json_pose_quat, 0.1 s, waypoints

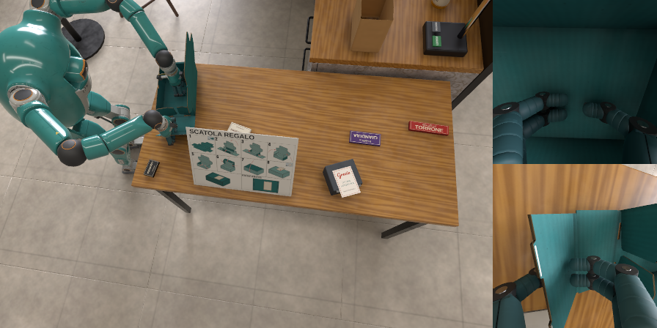R 538 -260 41, 6 23 -97, 3 97 23, 8, tips 0 -24 128, 12 1 127, -12 0 127. L 566 -18 -1, 7 -2 -100, 8 100 -2, 18, tips 0 18 126, 12 -16 127, -12 -17 129. Base. Camera 943 -912 1364, -6 34 -94, 100 -5 -8
{"right": {"position": [0.538, -0.260, 0.041], "rotation": [0.028, 0.016, 0.993, 0.114], "gripper": 0.008, "thumb": [0.000, -0.024, 0.128], "index": [0.012, 0.001, 0.127], "middle": [-0.012, 0.000, 0.127]}, "left": {"position": [0.566, -0.018, -0.001], "rotation": [0.038, 0.037, 0.999, -0.010], "gripper": 0.018, "thumb": [0.000, 0.018, 0.126], "index": [0.012, -0.016, 0.127], "middle": [-0.012, -0.017, 0.129]}, "base": [0.000, 0.000, 0.000]}

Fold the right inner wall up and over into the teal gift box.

{"right": {"position": [0.539, -0.240, 0.081], "rotation": [0.027, 0.014, 0.999, 0.043], "gripper": 0.000, "thumb": [0.000, -0.008, 0.122], "index": [0.012, -0.012, 0.122], "middle": [-0.012, -0.012, 0.122]}, "left": {"position": [0.565, -0.016, -0.010], "rotation": [0.038, 0.040, 0.998, -0.009], "gripper": 0.024, "thumb": [0.000, 0.021, 0.129], "index": [0.012, -0.020, 0.131], "middle": [-0.012, -0.020, 0.130]}}
